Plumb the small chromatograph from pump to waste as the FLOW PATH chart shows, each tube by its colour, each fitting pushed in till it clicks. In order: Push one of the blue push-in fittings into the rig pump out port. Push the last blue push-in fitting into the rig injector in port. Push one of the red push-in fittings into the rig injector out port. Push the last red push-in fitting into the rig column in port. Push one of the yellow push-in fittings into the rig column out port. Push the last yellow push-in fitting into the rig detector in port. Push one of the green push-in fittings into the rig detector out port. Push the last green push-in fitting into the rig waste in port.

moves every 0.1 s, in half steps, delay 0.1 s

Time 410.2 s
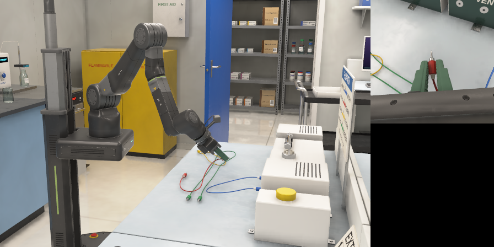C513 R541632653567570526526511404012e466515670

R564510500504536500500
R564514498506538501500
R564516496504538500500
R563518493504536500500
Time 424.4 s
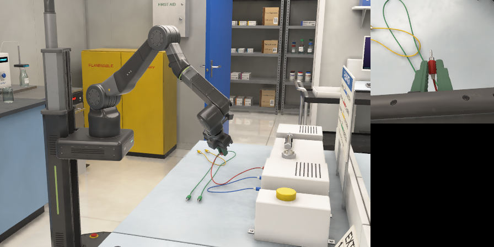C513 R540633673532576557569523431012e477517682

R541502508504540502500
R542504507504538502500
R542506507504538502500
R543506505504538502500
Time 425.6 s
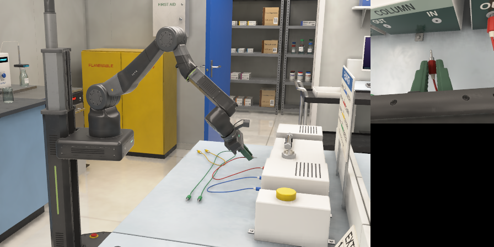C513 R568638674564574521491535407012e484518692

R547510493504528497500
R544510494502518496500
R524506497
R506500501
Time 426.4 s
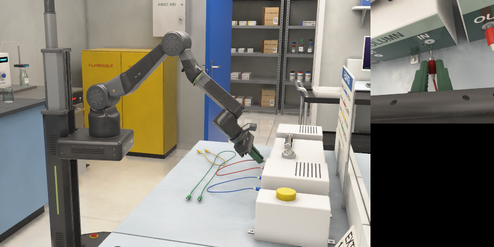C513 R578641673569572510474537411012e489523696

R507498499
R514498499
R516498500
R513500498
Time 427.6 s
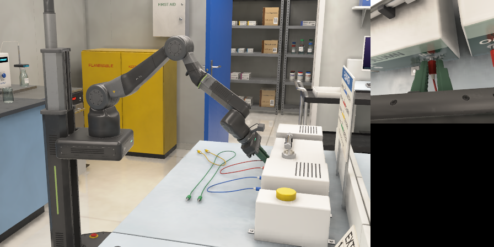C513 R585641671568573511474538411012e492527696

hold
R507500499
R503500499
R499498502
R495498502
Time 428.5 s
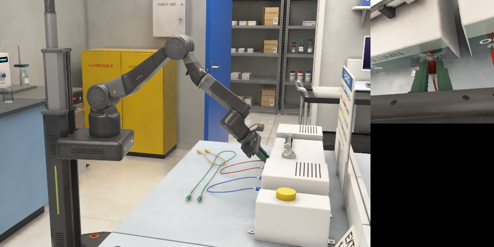C513 R585641671569572510474537411012e492527696

hold
hold
hold
hold
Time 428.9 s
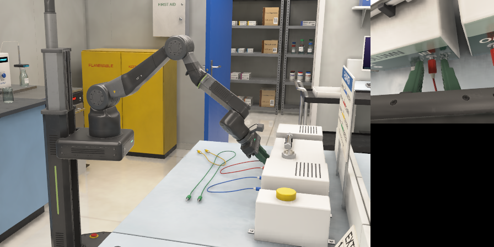C513 R585641671569572511475537411028e492526696

hold
hold
hold
R480478512
R460458524499496502500
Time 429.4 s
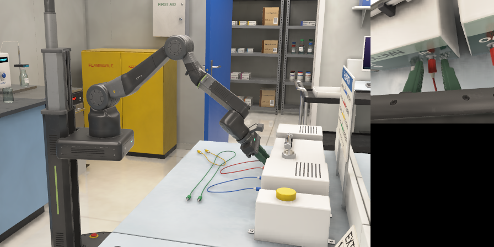C513 R584641671569572511475537411028e492526696

R453454532496482503500
R460466533495468502500
R464476533495462502500
R466482534493460501500
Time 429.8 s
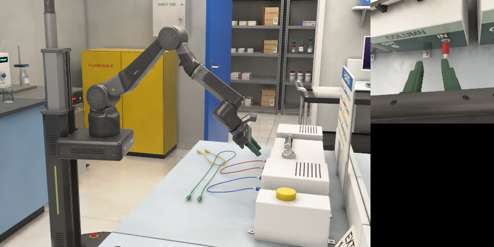C513 R575632677565573519489535407028e486517697

R468484535493460501500
R468484538496462500500
R468486539496462500500
R468490539494462499500
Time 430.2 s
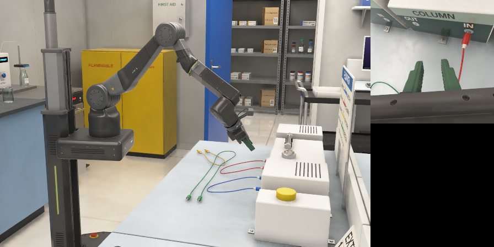C513 R569629685558574534516530406028e483514697

R468492542494462499500
R467492544495462497500
R467492544495462497500
R466494543495462497500
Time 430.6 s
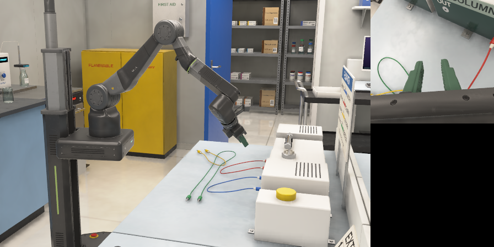C513 R562627694548575545543525413028e481512699

R466498543495462497500
R467500544495462497500
R469500545496462495500
R466502546497462496500
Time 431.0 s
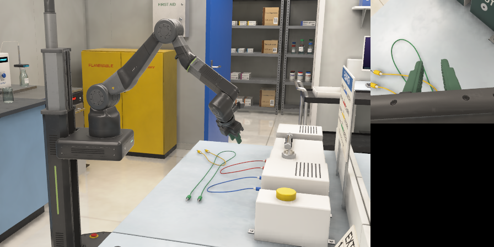C513 R555627703535576554567520428028e481510702

R467504544497462496500
R467504544496462495500
R467506544497462494500
R468506542498462495500
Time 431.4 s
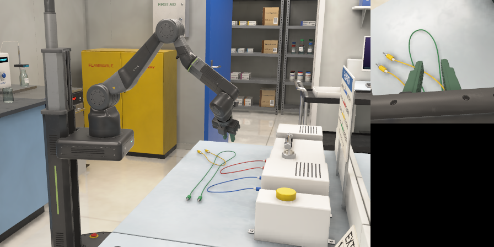C513 R548628712521577560585516450028e482510705

R469508540498462495500
R469510540498462495500
R469510540498462495500
R471512537498462495500
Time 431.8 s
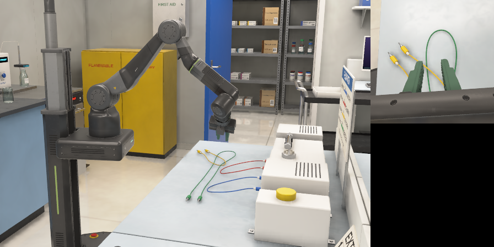C513 R541631721507577563596511476028e484511709

R471512537498462495500
R472514535499462493500
R473514533499462493500
R475516530501462494500
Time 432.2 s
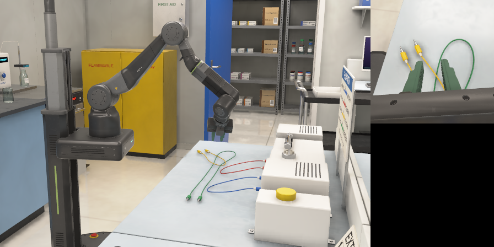C513 R535634729493578563600506505028e487513714

R476516528501462494500
R478518524501464494500
R478516524502470496500
R481516519502478496500
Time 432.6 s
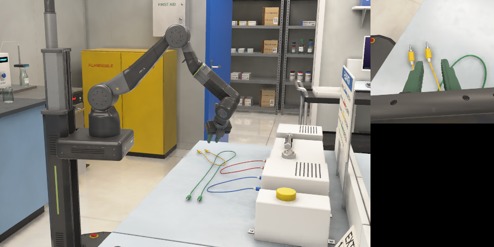C513 R531638735479578559595501532028e490516719

R488510509501488498500
hold
hold
hold
R499498502
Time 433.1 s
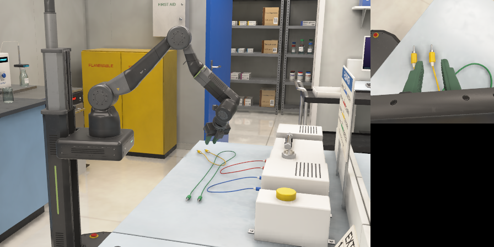C513 R529639736475578558592500539028e492517721

R495506509
R489522521498504499500
R485534528498506499500
R487538529501504498500
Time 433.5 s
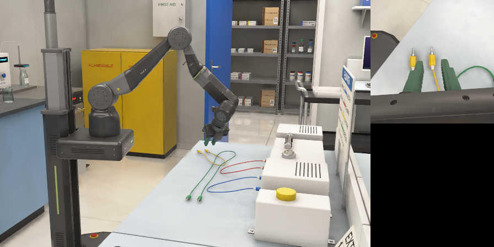C513 R527643739476578558593500537028e492518722

R488536523
R492528514500502500500
R496520507
R496516503
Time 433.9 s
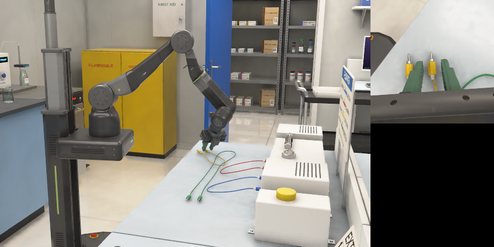C513 R526650744478578559593500536028e495522724

R497510501
hold
hold
R500502500500500500472
hold
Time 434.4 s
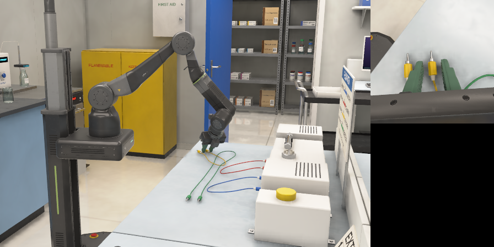C513 R525652744478578559594500535028e496523724

hold
hold
hold
hold
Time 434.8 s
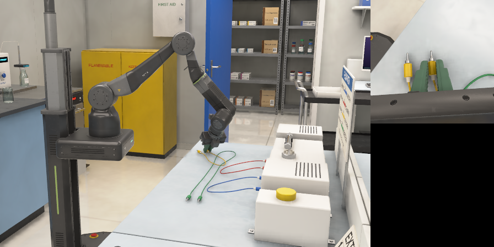C513 R525652744478578559593500535012e496523724

R507474495500504500500
R516450488500508500500
R519444485499520502500
R521456486499532506500
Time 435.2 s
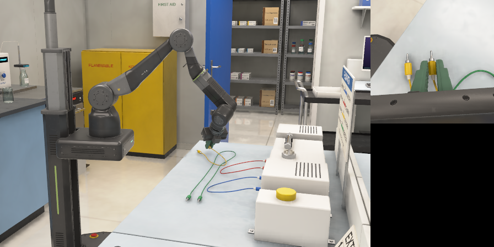C513 R528645742480578560595500531012e494520723

R524468485499536506500
R524474485499538506500
R522476485499538506500
R523478483499538506500
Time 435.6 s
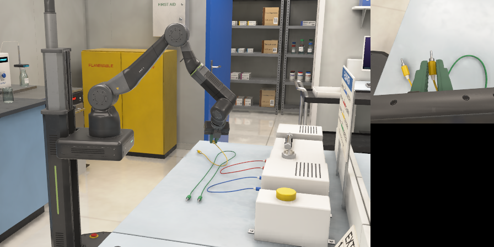C513 R533638739493578563600506504012e489514720

R526482482502538505500
R527482480502538505500
R527484480502538505500
R528488481502536505500
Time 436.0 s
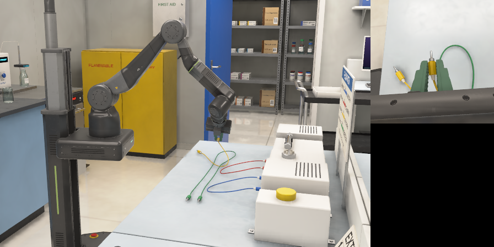C513 R539634735508577563596511475012e486511717

R530490478502536505500
R530492478502538505500
R530494478503538506500
R531494476504538505500
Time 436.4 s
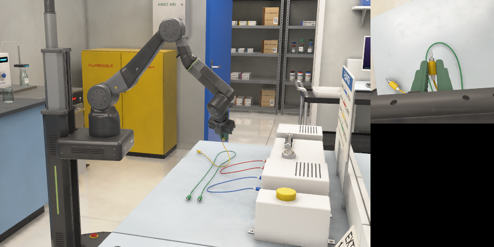C513 R546633730521577560585516450012e484510715

R534496475503538504500
R534498475503538504500
R534500475504538505500
R534502475504538505500
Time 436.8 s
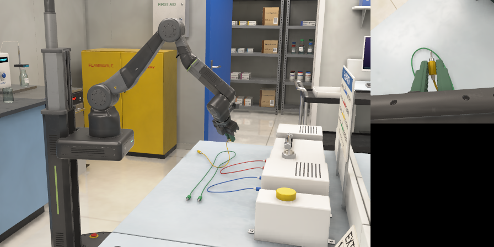C513 R554632725535577554567520428012e484509713

R534502475505538503500
R534504475504538502500
R537506474504538502500
R536506476505536503500
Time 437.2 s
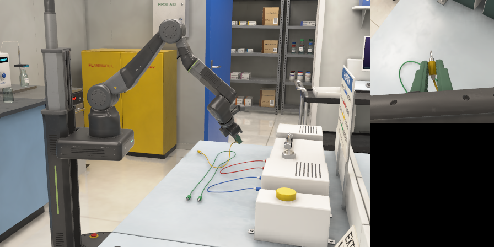C513 R562633719547576545543525413012e485511712

R536506476505536503500
R537508474504538500500
R537508474504538500500
R536508476506538501500
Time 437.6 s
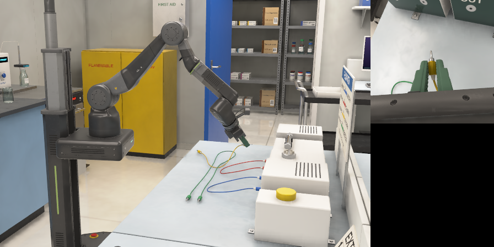C513 R570636713557575534517529406012e487513712

R537508477506538501500
R537510477505538498500
R538510475505538496500
R537510477505536496500
